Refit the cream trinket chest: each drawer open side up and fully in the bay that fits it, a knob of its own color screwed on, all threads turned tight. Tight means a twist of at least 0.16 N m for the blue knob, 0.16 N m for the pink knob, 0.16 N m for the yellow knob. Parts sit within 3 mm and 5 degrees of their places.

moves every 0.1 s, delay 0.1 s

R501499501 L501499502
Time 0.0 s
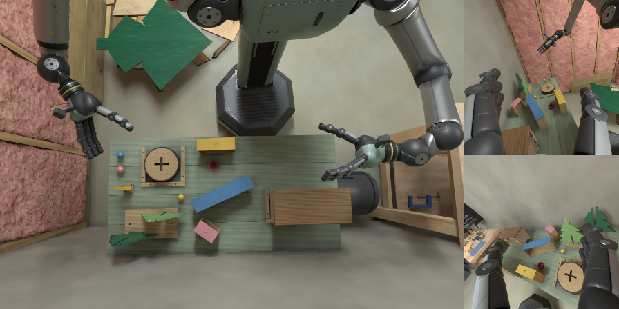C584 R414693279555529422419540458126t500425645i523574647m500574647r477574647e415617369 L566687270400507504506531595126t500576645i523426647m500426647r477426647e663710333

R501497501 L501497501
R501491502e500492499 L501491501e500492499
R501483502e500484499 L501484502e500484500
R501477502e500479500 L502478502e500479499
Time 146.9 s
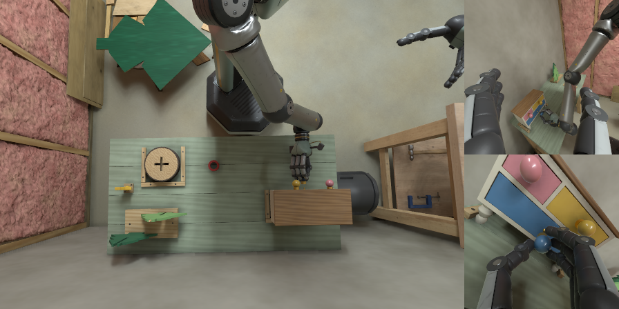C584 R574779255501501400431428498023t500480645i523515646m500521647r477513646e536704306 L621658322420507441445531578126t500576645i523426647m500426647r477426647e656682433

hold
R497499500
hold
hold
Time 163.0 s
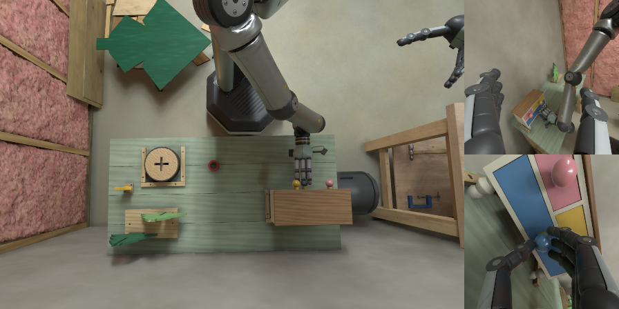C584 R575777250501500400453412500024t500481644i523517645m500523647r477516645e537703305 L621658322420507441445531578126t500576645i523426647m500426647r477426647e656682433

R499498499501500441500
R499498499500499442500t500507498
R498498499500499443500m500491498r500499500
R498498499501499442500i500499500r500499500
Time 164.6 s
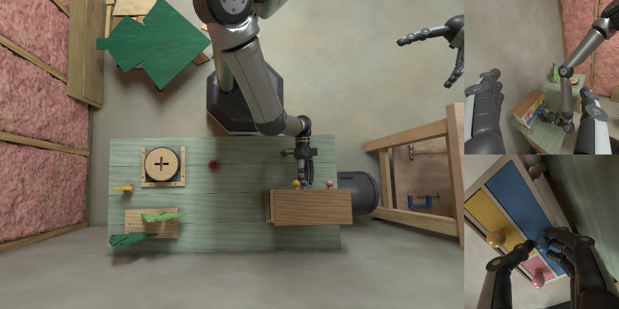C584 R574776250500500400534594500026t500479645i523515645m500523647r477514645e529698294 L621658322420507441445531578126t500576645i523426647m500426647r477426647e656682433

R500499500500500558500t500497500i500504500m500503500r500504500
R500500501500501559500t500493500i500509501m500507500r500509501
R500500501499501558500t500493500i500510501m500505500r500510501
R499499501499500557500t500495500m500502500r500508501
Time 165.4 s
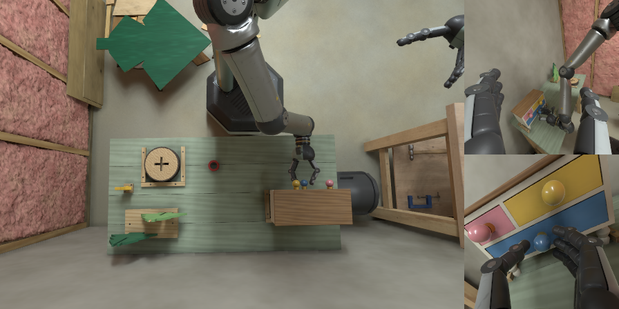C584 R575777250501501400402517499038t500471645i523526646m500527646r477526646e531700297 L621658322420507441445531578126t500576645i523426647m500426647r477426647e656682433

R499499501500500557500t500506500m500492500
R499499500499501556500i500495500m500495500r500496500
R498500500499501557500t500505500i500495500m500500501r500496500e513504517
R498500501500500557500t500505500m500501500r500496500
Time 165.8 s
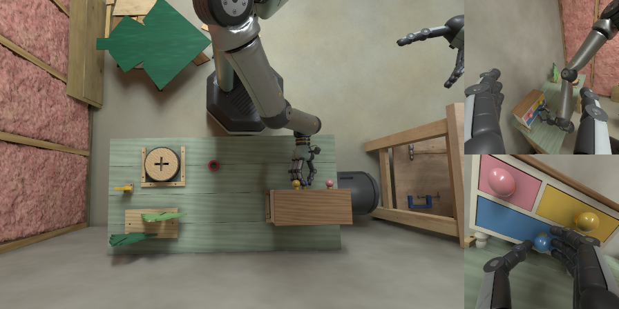C584 R575777250501500400417444499028t500476645i523521646m500522647r477522646e535702302 L621658322420507441445531578126t500576645i523426647m500426647r477426647e656682433

R499499501500500549500r500496500
R499498501500500509500t500502499i500500499m500496499r500500499
R499498500500500466500t500505497i500499499m500494498r500499499
R498499499500500445500t500508497i500497499m500493498r500498499
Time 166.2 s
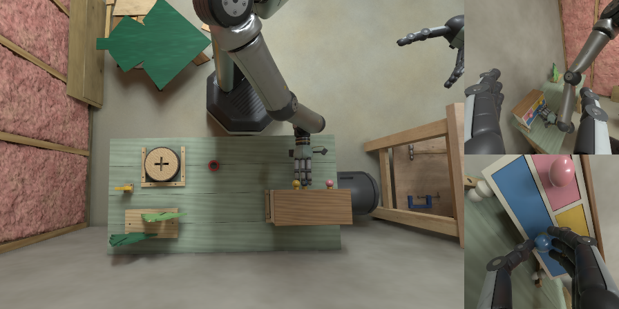C584 R575777250501501400460408499026t500479645i523518646m500523647r477518646e538703306 L621658322420507441445531578126t500576645i523426647m500426647r477426647e656682433

R498499500501500442500
R498498500501500442500m500493499
R498498500501500442500t500507498i500498500r500498500
R498499500500499442500m500492498
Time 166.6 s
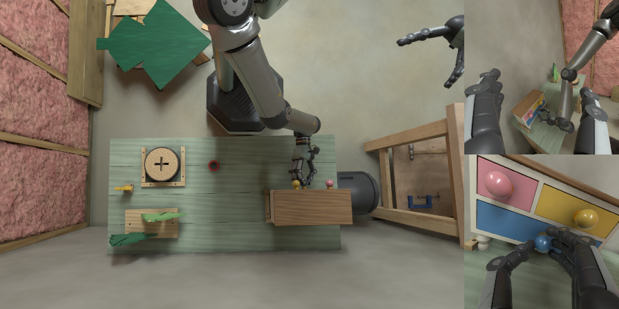C584 R575777250500501400402480499024t500481644i523515645m500523647r477517645e532700298 L621658322420507441445531578126t500576645i523426647m500426647r477426647e656682433

R498499500500499442500m500491498
R498499500501500442500i500499500r500499500
R498499500501500443500t500508498
R499500500500499442500i500499500r500499500
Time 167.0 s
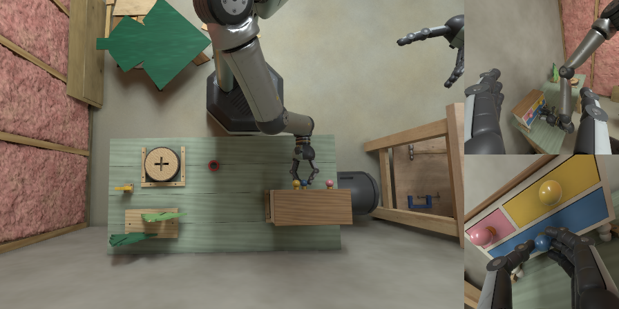C584 R575776250500501400422562500023t500481644i523514645m500522647r477515645e530699295 L621658322420507441445531578126t500576645i523426647m500426647r477426647e656682433

R499500500500499442500
R499500500501499443500
R499500499501499443500t500506498m500494499
R499500499501499443500t500502499m500498499
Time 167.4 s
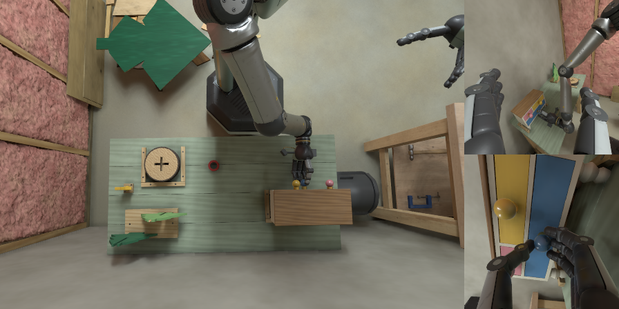C584 R574776250501500400487599500023t500481645i523513645m500522647r477515645e529698294 L621658322420507441445531578126t500576645i523426647m500426647r477426647e656682433

R499500500500500451500t500499500i500501500m500501500r500501500
R500500500500500491500
R500500500500500534500t500499500i500502500m500501500r500502500
R499499500500500554500i500502500m500502500r500502500
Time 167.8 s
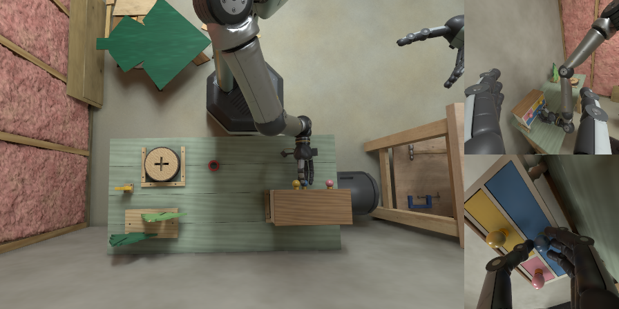C584 R574777250501500400535594501026t500478645i523514645m500522647r477515645e529698294 L621658322420507441445531578126t500576645i523426647m500426647r477426647e656682433

R499499500499500559500t500498500i500504500m500504500r500504500
R500499500499500558500t500494500i500510501m500506500r500508501
R500500501500500557500t500492500i500511501r500509501
R499499501500501558500t500495500m500502500
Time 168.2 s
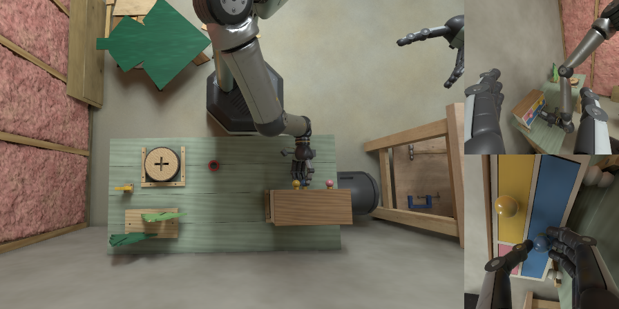C584 R575777250501500400451587500034t500475645i523520646m500527647r477521646e530698294 L621658322420507441445531578126t500576645i523426647m500426647r477426647e656682433

R499499500499501558500m500499500r500504501e504503506
R499499500499500557500
R499500500499500557500r500502500
R499500501499500557500r500501500
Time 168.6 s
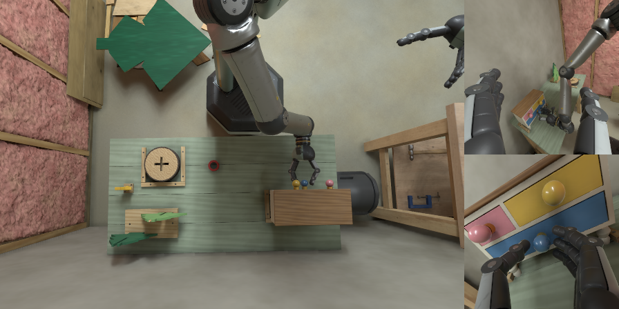C584 R575777250501500400402517499038t500471645i523526646m500527647r477526647e531700297 L621658322420507441445531578126t500576645i523426647m500426647r477426647e656682433

R499500501499501557500t500502500i500499501m500497500r500498500
R499499500499501557500t500505500i500496500m500494499r500495500
R498499501500501557500i500495500m500494500
R498499501500501558500t500505500i500495500m500494500r500495500
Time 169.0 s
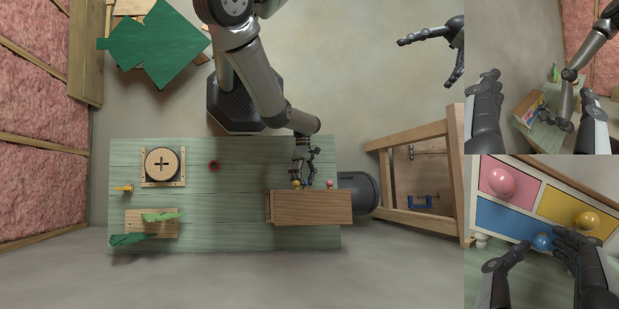C584 R575777250501500400424436499032t500474645i523524647m500524647r477524647e536702304 L621658322420507441445531578126t500576645i523426647m500426647r477426647e656682433

R498499501499500552500t500505500i500495500m500499500r500495500
R499499500499500532500t500505500i500495500m500500499r500495500
R499499500500501511500t500502499i500499500m500497499r500500499
Rt500505498i500499499m500495499r500499499
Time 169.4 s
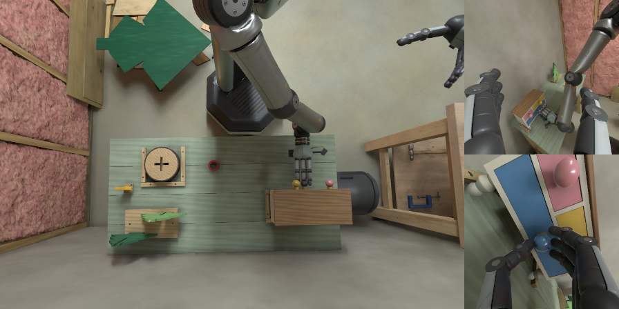C584 R575777250501500400475403500026t500479645i523519647m500523647r477518647e540703309 L621658322420507441445531578126t500576645i523426647m500426647r477426647e656682433

Rt500508497i500498499m500492499r500498499
R498499501500500495500m500493498
R498499500500499476500t500508497i500497499m500492498r500497499e492498487
R499499499501499454500m500491498
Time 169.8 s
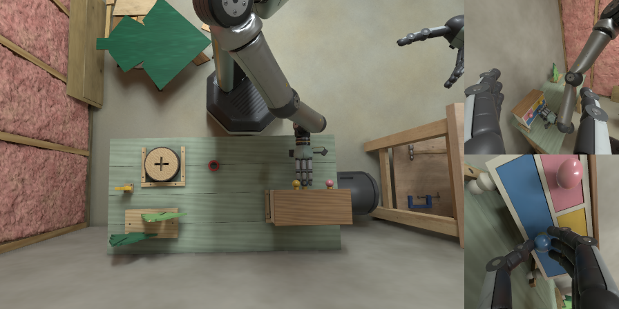C584 R575777250501500400469405499024t500480644i523517646m500522647r477517646e539703307 L621658322420507441445531578126t500576645i523426647m500426647r477426647e656682433

R499498499501499443500r500498500
R499498499501499442500t500507498
R498498499501499442500
R498498500501500443500i500499500
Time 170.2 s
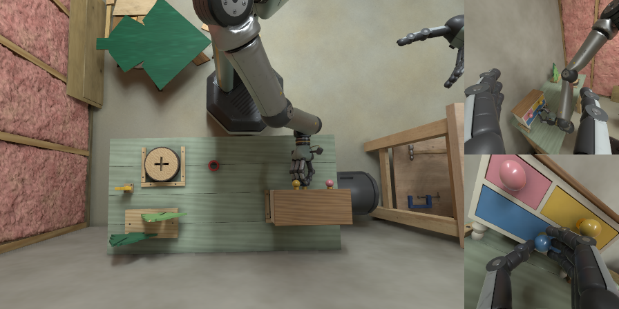C584 R575777250501501400413450498023t500481644i523515645m500522647r477515645e534701301 L621658322420507441445531578126t500576645i523426647m500426647r477426647e656682433

R499498500501500443500
R499498499501499442500
R498499499501499443500
R498499500501500443500i500499500m500489497r500499500
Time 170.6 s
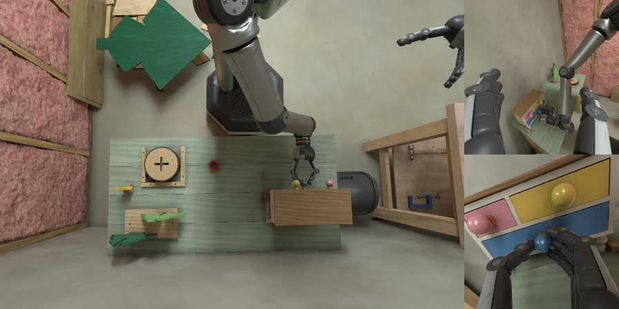C584 R575777250501501400406534499023t500481644i523515645m500522647r477515645e531699295 L621658322420507441445531578126t500576645i523426647m500426647r477426647e656682433

R498499500501500442500
R498499499500500443500
R498500499500499442500
R498500500501499442500t500506498m500492498
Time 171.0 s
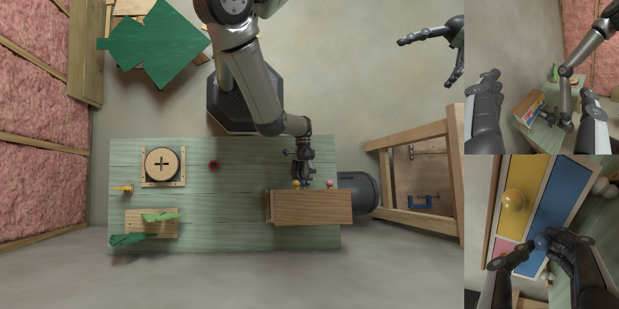C584 R575776250501500400465594500023t500481644i523514645m500522647r477514645e529698294 L621658322420507441445531578126t500576645i523426647m500426647r477426647e656682433

R498500500501499442500t500502499m500498499
R499500501501500451500t500500499m500501500r500501500
R499500501500500491500t500499500i500501500
R499500501499500534500i500502500m500501500r500502500
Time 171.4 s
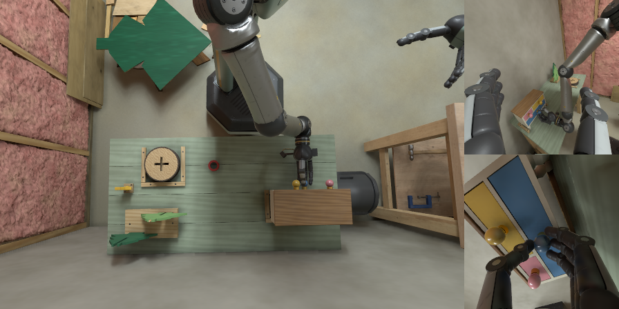C584 R574776250501500400546589501025t500479644i523514645m500522647r477514645e530698294 L621658322420507441445531578126t500576645i523426647m500426647r477426647e656682433

R499499501499500554500t500499500m500502500r500502500
R500499501500500559500t500498500i500504500m500504500r500504500
R500499500499500558500t500493500i500509501m500506500r500509501
R499499500499500558500i500510501m500504500r500510501
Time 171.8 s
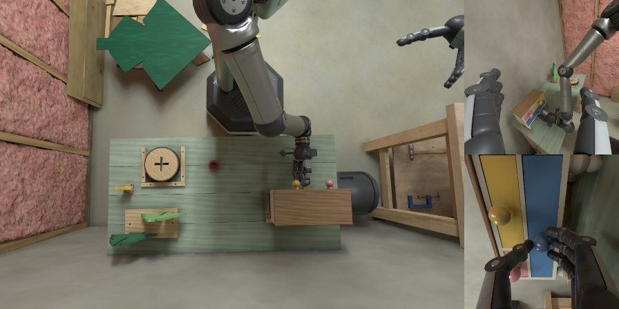C584 R575776250502500400481598500029t500478645i523516645m500524647r477516645e529698293 L621658322420507441445531578126t500576645i523426647m500426647r477426647e656682433

R499499500499501558500t500495500i500508501m500501499
R499500500499501557500
R499500501499501556500r500502500e504503507
R499499501499500557500t500501500i500499500m500498500r500499500
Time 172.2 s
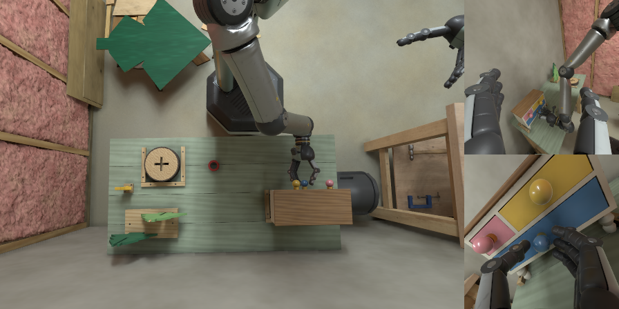C584 R575777250502501400408538499038t500472645i523526646m500527646r477526646e531699296 L621658322420507441445531578126t500576645i523426647m500426647r477426647e656682433

R498499500499500557500t500505500i500496500m500495500r500496500
R498500500499500557500t500508500m500492500
R499500501499501557500t500504500i500496500m500495500r500496500
R499499501499501556500t500504500i500496500m500495500r500496500
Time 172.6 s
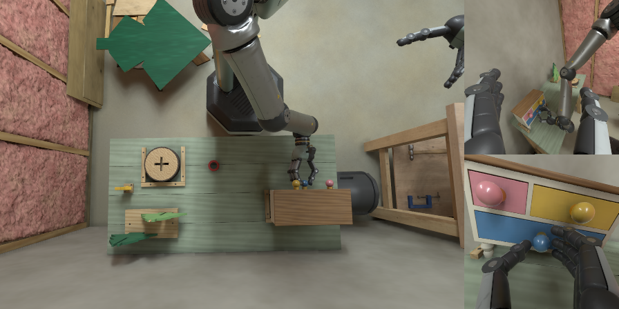C584 R575777250502501400411454498028t500476645i523522646m500522646r477523646e534701301 L621658322420507441445531578126t500576645i523426647m500426647r477426647e656682433

R499499501499500558500t500504500i500496500m500501500r500496500
R499499501499500549500i500496500r500496500
R499499500500500511500t500502499i500501500m500497499r500501500
R499499500500500470500t500504498i500500499m500494498r500499499
